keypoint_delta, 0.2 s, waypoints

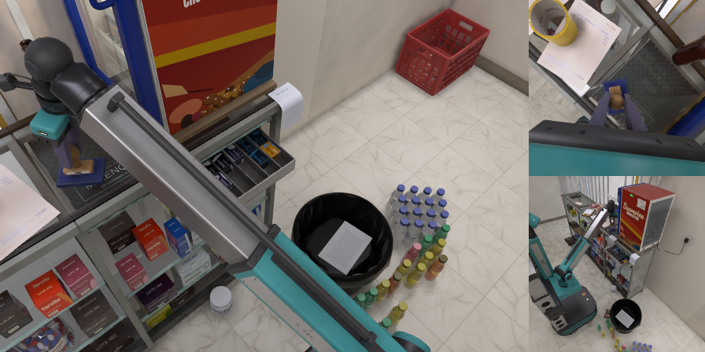R -390 738 594, -19 98 4, 20 0 98, 30. Camera 1786, 2 80 60, 100 -3 0

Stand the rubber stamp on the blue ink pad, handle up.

R500502499502500512498500492
